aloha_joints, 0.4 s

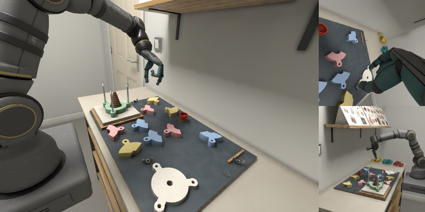R joints -28 21 -2 85 -37 89 86, 464 79 246, -26 -15 -95, 49 -87 0, 21, tips 13 16 104, 13 63 106, 5 37 62. Torso joints 570. Base. Camera 169 -379 409, 53 72 -45, 82 -57 5
[-0.485, 0.373, -0.035, 1.476, -0.652, 1.550, 1.506, 0.26, 0.013, 0.016, 0.104, 0.013, 0.063, 0.106, 0.005, 0.037, 0.062, 0.570, 0.000, 0.000, 0.000]

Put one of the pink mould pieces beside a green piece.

[-0.356, 0.753, -0.119, 1.285, -0.526, 1.522, 1.705, 0.26, 0.013, 0.016, 0.104, 0.013, 0.063, 0.106, 0.005, 0.037, 0.062, 0.570, 0.000, 0.000, 0.000]
